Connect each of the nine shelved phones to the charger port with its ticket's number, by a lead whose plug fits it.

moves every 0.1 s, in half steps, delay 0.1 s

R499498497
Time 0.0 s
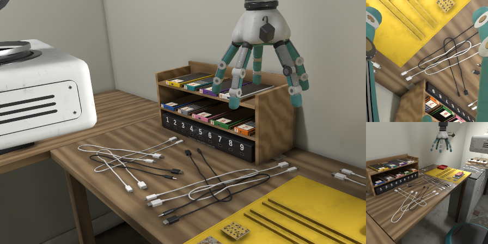C520 R534547419500600500450500586158t500410647i585472647m553573647r447573647l415472647e474411381

B499502500
B497508500
B495516500
B492524500
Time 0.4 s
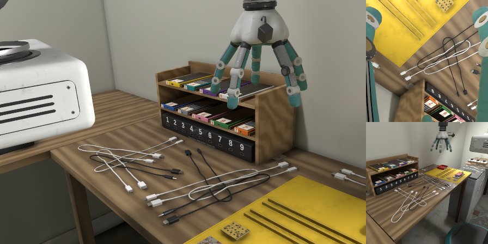C520 R533547420500600500450500586158t500410647i585472647m553573647r447573647l415472647e473411382

B489531501
B487537501
B486542500
B484546500
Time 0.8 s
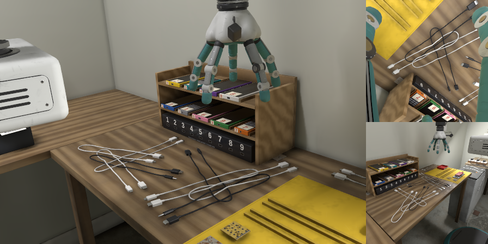C520 R521546431500600500450500586158t500410647i585472647m553573647r447573647l415472647e463411391

B483548501
B483550501
B483551501
B483550501
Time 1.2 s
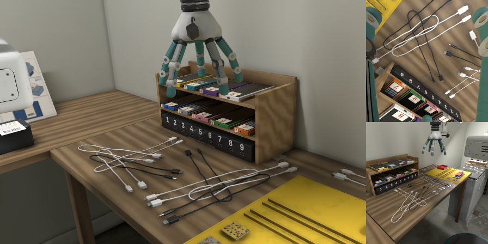C520 R503546446500600500450500586158t500410647i585472647m553573647r447573647l415472647e446411406

B483548501
B484545500
B486540500
B488535501
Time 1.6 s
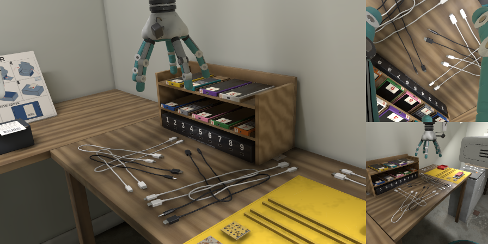C520 R484546462500600500449500586158t500410647i585472647m553573647r447573647l415472647e425411423

B490529501
B493522500
B496514500
hold
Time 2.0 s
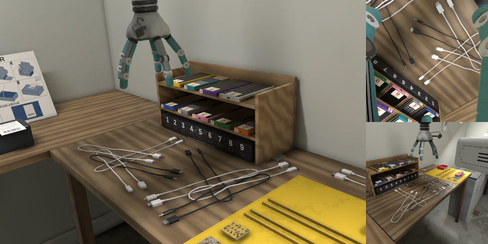C520 R477546469500600500449500586158t500410647i585472647m553573647r447573647l415472647e418411430

hold
hold
hold
hold
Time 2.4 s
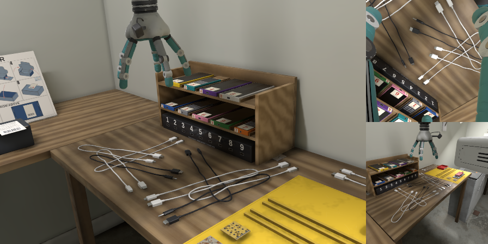C520 R477547469500600500449500586158t500410647i585472647m553573647r447573647l415472647e417411430

hold
hold
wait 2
Ri503499499l497499499
Ri512496494l488496494
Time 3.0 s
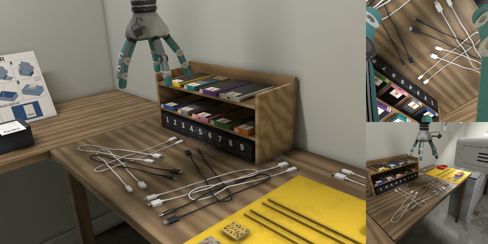C520 R477546470500600500449500586158t500410647i585472647m553573647r447573647l414472647e417411431

Ri519494489l481494489
hold
Ri513496491l487496491
Ri511497492l489497492
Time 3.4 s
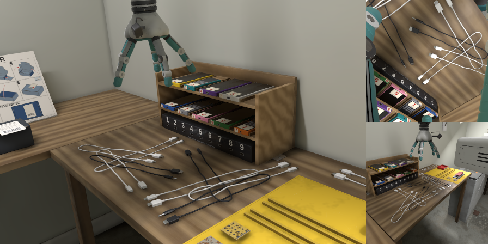C520 R477546470500600500449500586158t500410647i603467637m553573647r447573647l397467637e417411431

Ri508497493l491497493
Ri505498495
Rt500501500m499499500r501499500
R496512507t500504500m497496500r503496500
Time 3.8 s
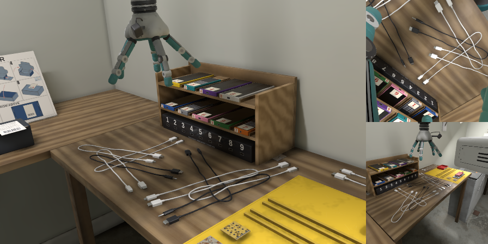C520 R477546470500600500449500586158t500410647i612464630m553573647r447573647l388463630e417411431

R491528520t500508500m496494500r504494500
R486548538t500510500m495492500r505492500
R481566551t500510500m494492500r506492500
R478574556t500508500m494492500r506492500
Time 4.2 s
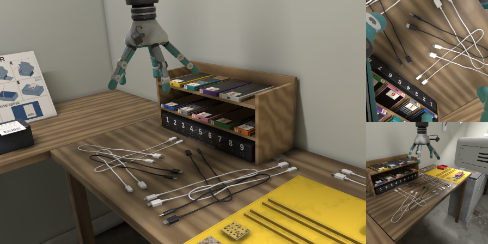C520 R475553475500600500449500586148t500418647i613463629m548566647r452566647l388464630e420414435

R479572555t500506500m494492500r506492500
R482560545t500505500m494491500r506491500
R487544532t500506500m494491500r506491500
R493522517t500507500m494491500r506491500
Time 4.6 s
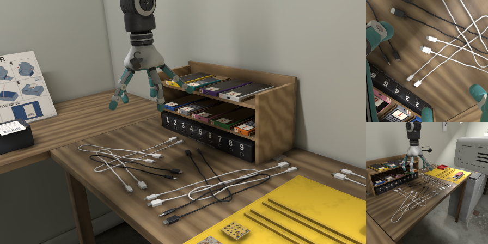C520 R470570488500600499449501586122t500428647i613463629m540555647r460555647l388464630e426425449

R496506503t500508500m493491500r507491500
Rt500508500m493491500r507491500
Rt500508500m493491500r507491500
Rt500508500m493491500r507491500
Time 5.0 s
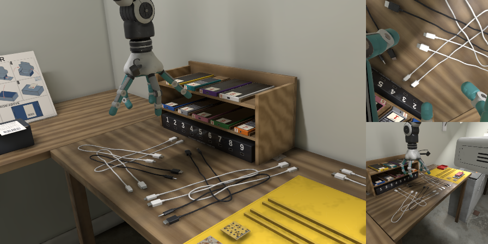C520 R470572489500600500449500586098t500438647i613463629m532544647r468544647l388464630e427426449

Rt500508500m493491497r507491497
Rt500508500m493490493r507490493
R500496496t500509500m493490489r507490489
Rt500510499m494491489r506491489
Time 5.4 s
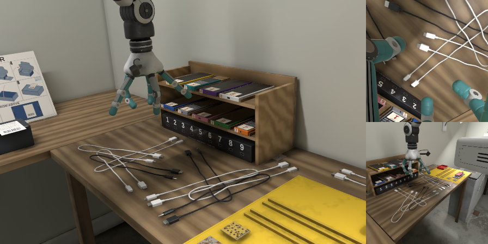C520 R470572489500600500449500586076t500447647i613463629m525534644r475534644l388464630e427426449

Rt500511494m498497494r502497494
Rt500511490m498497496r502497496
Rt500511488m498498498r502498498
Rt500507493
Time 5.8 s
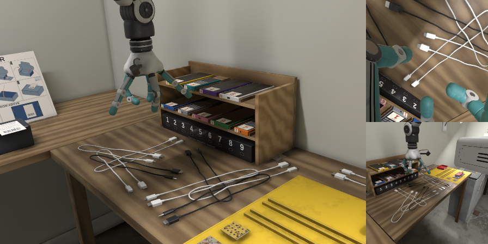C520 R470572489500600500449500586052t500462639i613463629m519526634r481526634l388464630e427425449

Rt500504496
Rt500502498
Rt500503498
Rt500501501i500500501m499498499r501498499
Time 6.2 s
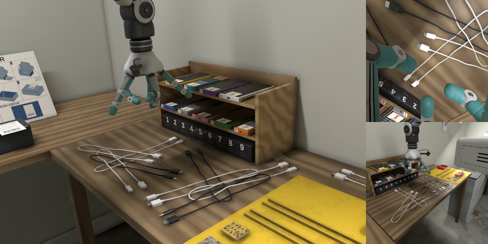C520 R470572489500600500449500586046t500468633i613463629m518524633r482524633l388464630e427425449

Rt500505499i498501502m496494497r504494497l502501502
R497496496t500499500i500500501m500499500r500499500l499500499e495504497
Rt500503497i498501502m498498499r502498499l501500500e494506494
Rt500499500i501500499m502503502r498503502l498499498e494508494
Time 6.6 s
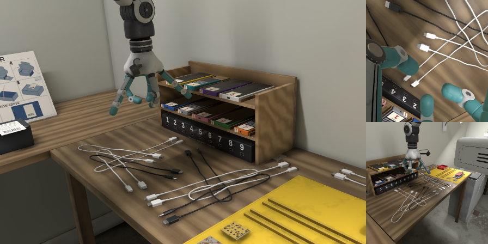C520 R470571489500600500449500586038t500471633i612464630m515521631r485521631l389464631e426426449

Rl497499497e494508494
Re492510493
Rl498499498e490510492
Rl498499498e489512491
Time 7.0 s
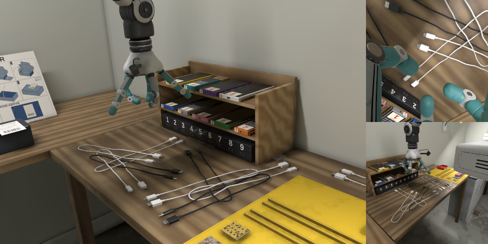C520 R470571489500600500449500586043t500470633i612464629m517524633r483524633l389464631e424428447

Re489514491
Rl499500499e488516489
Re486516488
Re486518488
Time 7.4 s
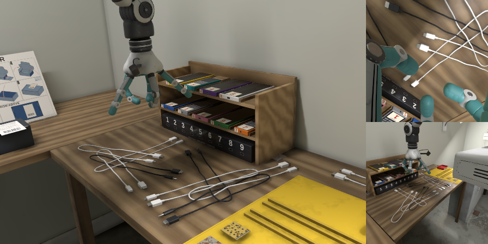C520 R470571489500600500449500586043t500470633i613464629m517524633r483524633l387463629e422430445

Re484520487
Re483522486
Re483524486
Re483524486
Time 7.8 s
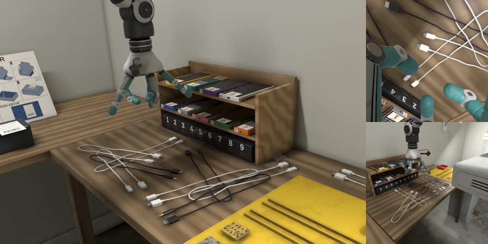C520 R470571489500600500449500586043t500470633i613464629m517524633r483524633l387463629e417435441

R501496498e483524486
Re483526486
Re483528486
Re483528486
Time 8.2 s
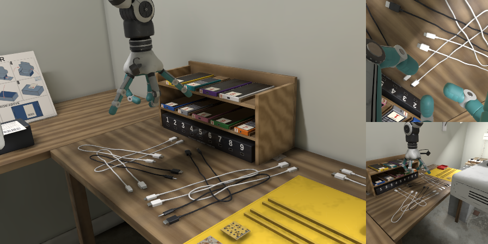C520 R470571489500600500449500586043t500470633i613464629m517524633r483524633l387463629e414441437

Re483528486
Re484530487
Re484530487
Re484530487
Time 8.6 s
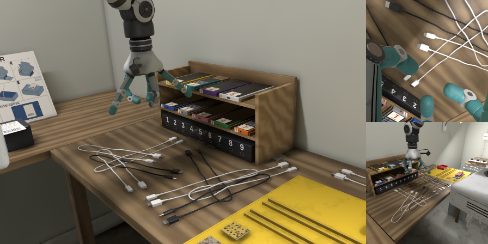C520 R470571489500600500449500586043t500470633i613464629m517524633r483524633l387463629e410447434

Re484530487
Re486532488
Re486532488
Re486532488
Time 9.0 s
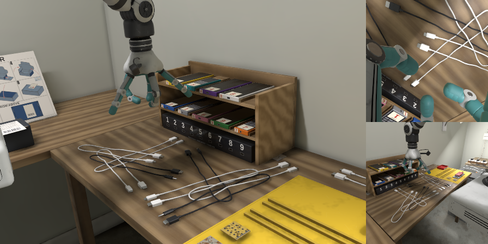C520 R470571489500600500449500586043t500470633i613464629m517524633r483524633l387463629e407452431

Re486532488
Re488534489
Re488534489
R499500497e488534489
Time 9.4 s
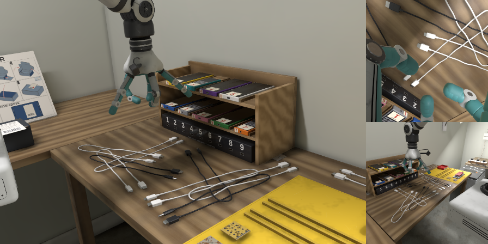C520 R470571489500600500449500586043t500470633i613464629m517524633r483524633l387463629e403461428

Re488534489
Re489536491
Re489536491
Re490536490
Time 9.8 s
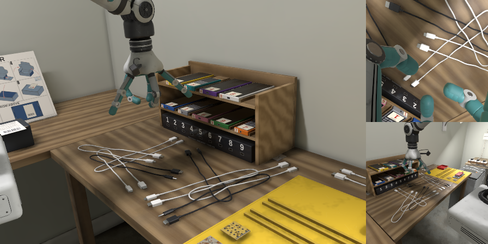C520 R470571489500600500449500586043t500470633i613464629m517524633r483524633l387463629e401467426

Re489536491
Re490534492
R499498497e494528494
Re496524495
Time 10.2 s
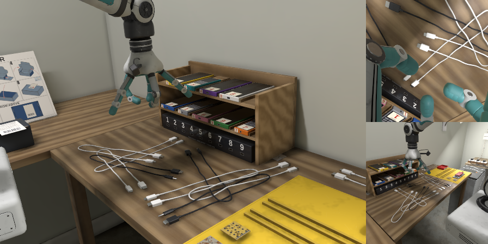C520 R470571489500600500449500586043t500470633i613464629m517524633r483524633l387463629e399475424

Re496520495
R499500497e497518498
Re497516498
Re497514498
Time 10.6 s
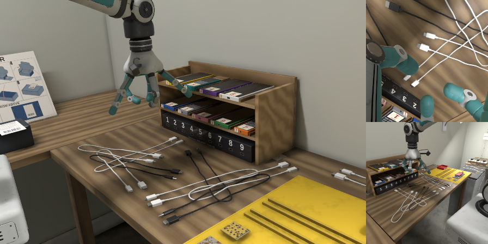C520 R470571489500600500449500586043t500470633i613464629m517524633r483524633l387463629e398479423

hold
Re498510499
hold
hold
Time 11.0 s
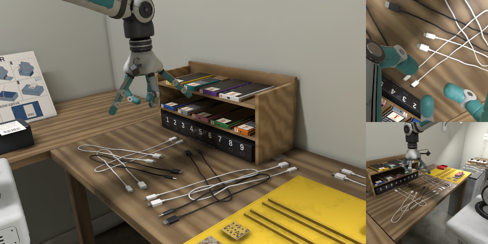C520 R470571489500600500449500586043t500470633i613464629m517524633r483524633l387463629e397482422

hold
hold
R498504499500508500500
R498508503499516502500
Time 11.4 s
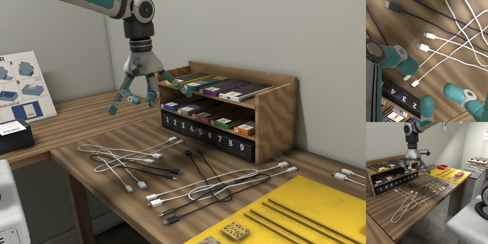C520 R470571489500600500449500586043t500470633i613464629m517524633r483524633l387463629e397482422

R497508505499524502500
R497508505499532502500
R496508503499536502500
R498508503498536503500
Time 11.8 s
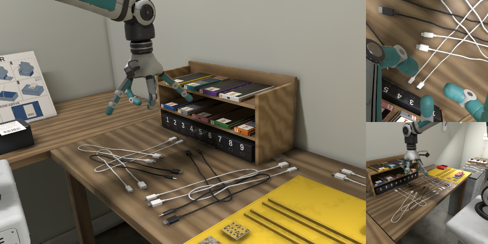C520 R469573490499600499466501594043t500470633i613464629m517524633r483524633l387463629e399483424

R497508505498536503500
R497508505499536502500
R498508503499536502500
R498508503501534503500
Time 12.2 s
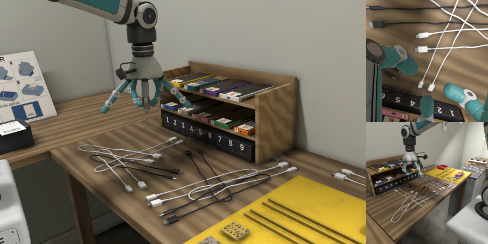C520 R469576492496600498493502600043t500470633i613464629m517524633r483524633l387463629e400484426

R497508505501534503500
R495508504499536502500
R497508505500536504500
R498508503500536504500
